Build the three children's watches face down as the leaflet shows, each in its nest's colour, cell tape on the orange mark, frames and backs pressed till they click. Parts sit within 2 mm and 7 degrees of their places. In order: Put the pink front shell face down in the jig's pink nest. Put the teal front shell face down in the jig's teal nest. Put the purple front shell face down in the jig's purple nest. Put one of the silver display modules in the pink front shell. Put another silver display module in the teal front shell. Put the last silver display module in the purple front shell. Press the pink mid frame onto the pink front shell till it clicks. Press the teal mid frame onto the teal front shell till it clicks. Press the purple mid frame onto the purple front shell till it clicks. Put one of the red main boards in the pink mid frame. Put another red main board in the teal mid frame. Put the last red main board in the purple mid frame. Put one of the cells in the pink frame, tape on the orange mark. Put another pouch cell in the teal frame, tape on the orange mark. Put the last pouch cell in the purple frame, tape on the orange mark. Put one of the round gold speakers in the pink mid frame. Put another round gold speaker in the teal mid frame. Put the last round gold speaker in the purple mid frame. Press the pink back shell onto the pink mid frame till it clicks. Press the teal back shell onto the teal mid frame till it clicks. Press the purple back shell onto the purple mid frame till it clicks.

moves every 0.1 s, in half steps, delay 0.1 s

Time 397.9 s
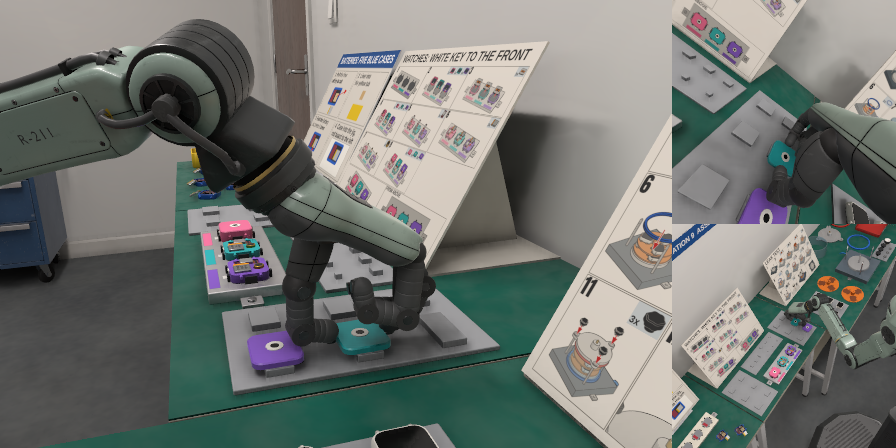C516 R507556363500600500597500526022t523527629i523584631m508552585r487549575e396506375

R494470508m500500496r500500497
R481464532m500500496r500501497
R466464557
R452470575m500500497r500501497
R446480586
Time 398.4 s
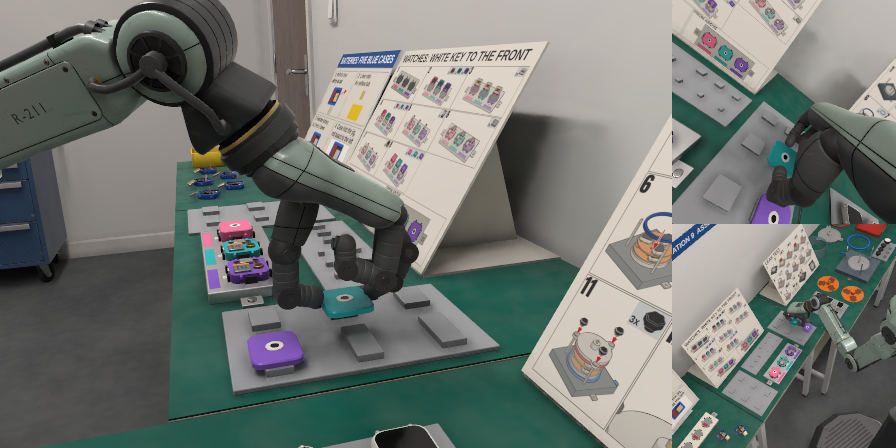C516 R501547372501600499597499526022t523527630i522584631m508552579r487550571e389509380

R443488592m500501498r500501497
R442494590
R442498590
R443500592
R443502592
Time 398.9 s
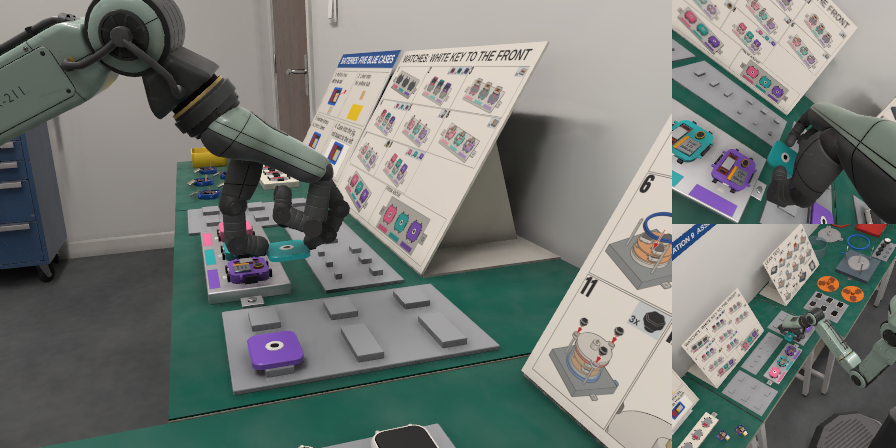C516 R485545398501600499597500526022t523527630i522584631m508553577r487551568e373513386

R443506589
R448512582500498500500
R455516569
R470520547
R484522526501500501500
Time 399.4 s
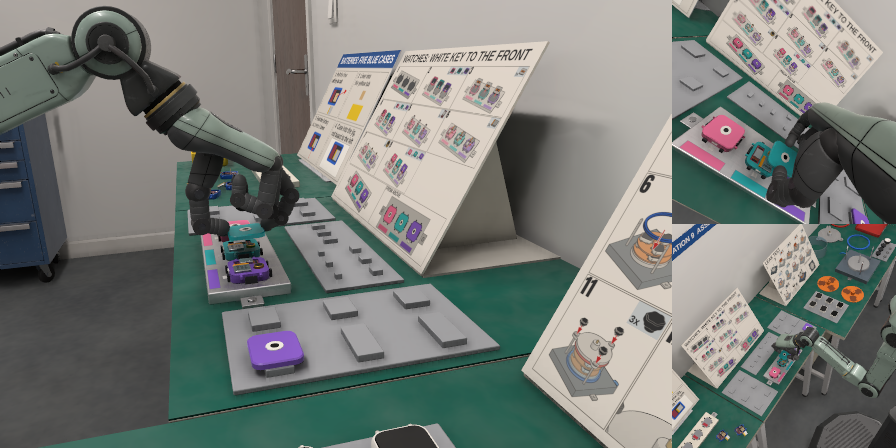C516 R471547420501600498596499526022t523527630i522584631m508553577r487551567e363514387

R494516511
R500506503
R500502500
hold
hold
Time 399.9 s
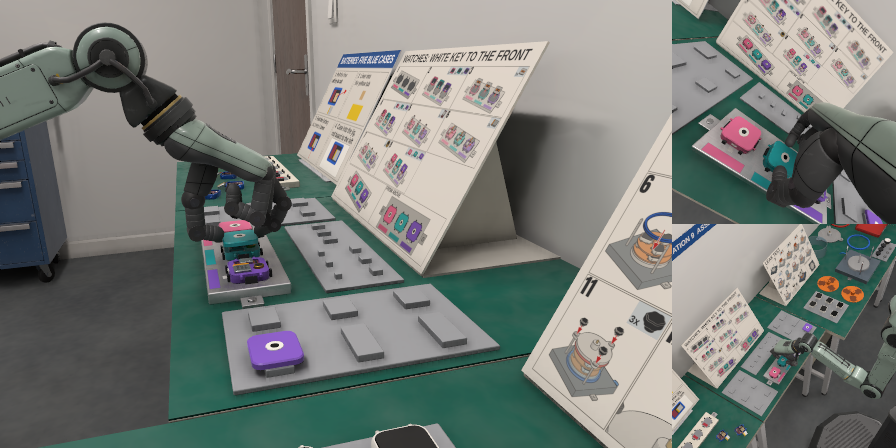C516 R470550422501600499596500526022t523527630i522584631m508553577r487551567e362514386

hold
R501504499508498500500
R501508499514496500500
R500508497511498500500
R499506499
R499508499500500500500
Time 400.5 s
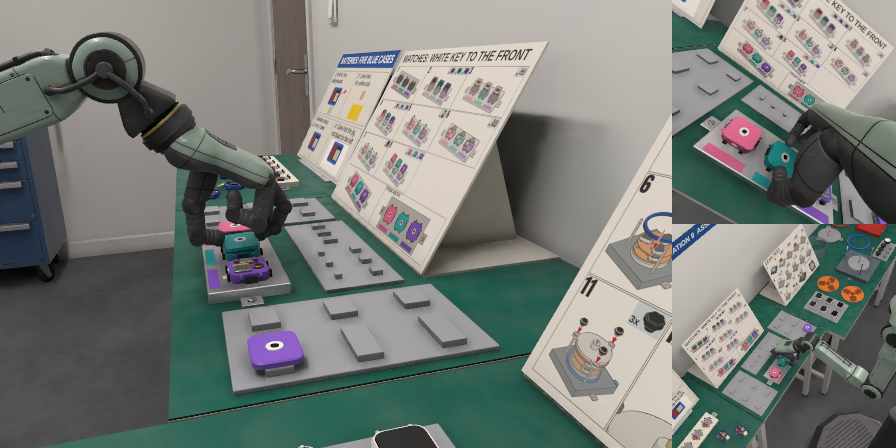C516 R470552422500600506596498528022t523527630i522584631m508553577r487551567e361514386

R497514500
R497518500
R497524500
R496528498
R496532498
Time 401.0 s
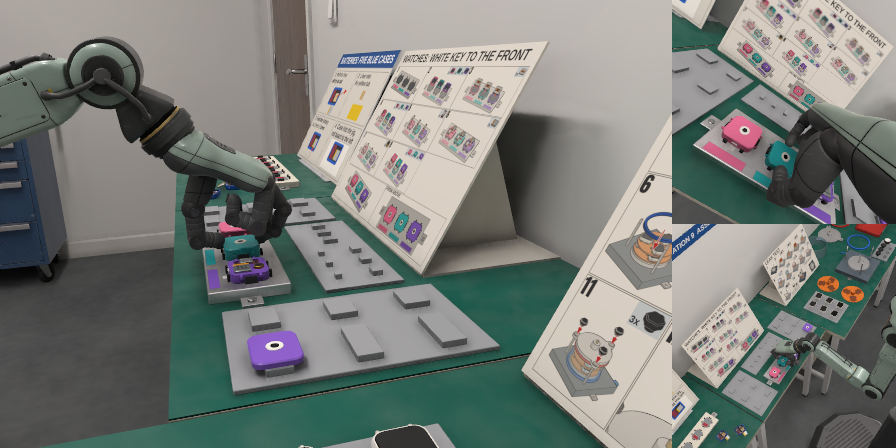C516 R470553422501600506596497528023t523527628i522584631m508553577r487551567e360513386

hold
R497528500
R499514501
R500502500
R500500500
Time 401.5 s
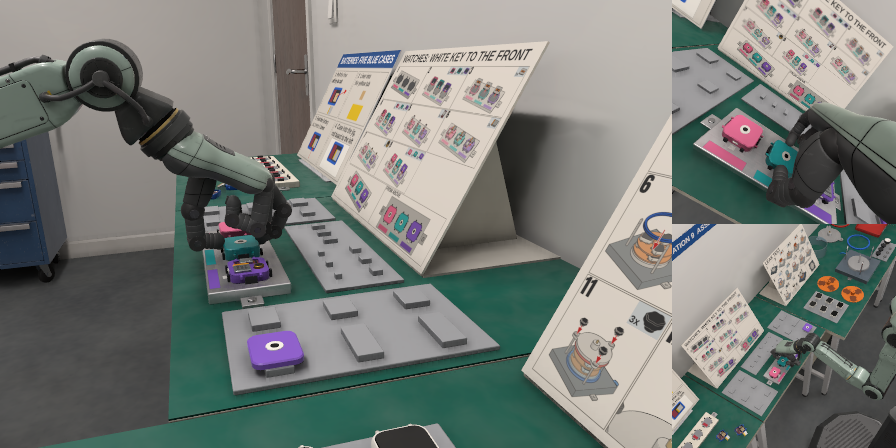C516 R470553422501600506596498528022t523527628i522585631m508553577r487551567e360514386

hold
hold
R500500500t500508498i501492497r500501500
Rt500500499i500499500r500501500
R500498500t500499500i500501500r500499500
